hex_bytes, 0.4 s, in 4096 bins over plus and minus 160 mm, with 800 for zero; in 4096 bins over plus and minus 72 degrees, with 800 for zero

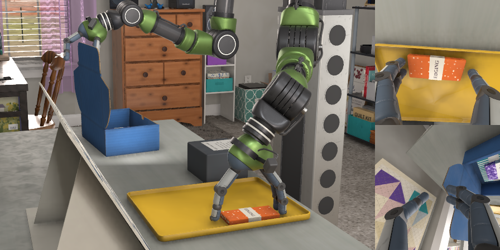R -343 226 1755, -43 73 -54, 90 38 -21, 33, tips 0 -26 145, 12 25 146, -12 24 146. L 123 432 1065, 0 100 1, -95 0 -32, 123, tips 0 71 145, 12 -70 146, -12 -70 146. Base. Camera 454, 0 24 97, 100 -1 0

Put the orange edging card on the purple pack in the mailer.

8047FF7FC800800800BC78008008008008008008008008007FE80181D80080080046C800778801800882802800885803800800800
